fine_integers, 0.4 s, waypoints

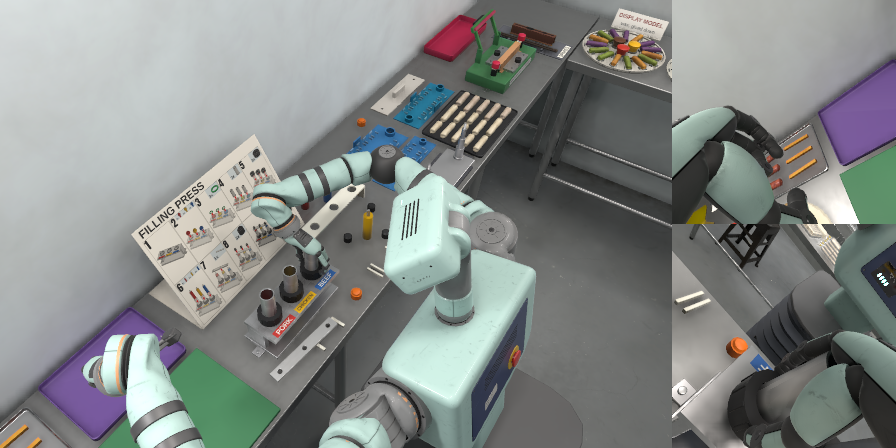R 460 -80 118, -1 0 -100, -100 -8 1, 49, tips 14 9 104, 20 70 106, 6 70 106. L 453 439 334, 0 0 -100, -97 -26 0, 21, tips 14 -16 90, 14 -62 92, 5 -37 63. Base. Camera -70 550 1181, 39 -54 -75, -81 -59 0
45966,-8049,11784,22961,-21295,-77,4903,1378,858,10443,1999,7047,10570,601,6995,10563,45281,43863,33440,-24931,19106,-24,2084,1386,-1611,9025,1376,-6229,9176,485,-3679,6258,0,0,0

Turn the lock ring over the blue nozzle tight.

45798,-7978,11770,18992,-24761,-189,3396,1267,2331,10271,1943,6757,10562,501,6195,10463,45177,43901,33448,-24957,19042,-51,2059,1383,-1633,9110,1379,-6234,9172,486,-3680,6269,2,9,4
